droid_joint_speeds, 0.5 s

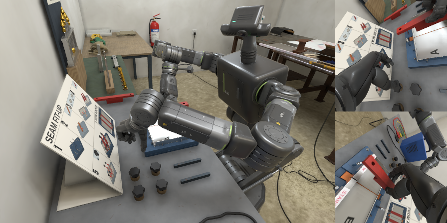R joints 114 29 -81 112 86 -62 -9, 476 27 940, 40 -4 -92, 2 100 -4, 21, tips 15 29 124, 24 65 126, 5 65 126, -10 43 56, -22 41 51. L joints 107 40 -78 73 107 -75 -32, 619 179 912, -3 3 -100, -42 91 4, 50, tips 15 -14 125, 23 -79 126, 6 -79 126, -10 -40 66, -22 -39 60. Torso joints 149. Base. Camera 677 658 1353, -28 -79 -55, -95 32 2

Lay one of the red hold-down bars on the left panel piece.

[-0.07, -0.06, -0.08, 0.06, -0.18, 0.05, 0.14, 0.94, 0.000, 0.000, 0.000, 0.000, 0.000, 0.000, 0.000, 0.000, 0.000, 0.000, 0.000, 0.000, 0.000, 0.000, 0.000, -0.18, 0.14, -0.03, -0.10, 0.04, 0.23, -0.20, 0.48, 0.000, 0.000, 0.000, 0.000, 0.000, 0.000, 0.000, 0.000, 0.000, 0.000, 0.000, 0.000, 0.000, 0.000, 0.000, -0.001, 0.000, 0.000, 0.000]
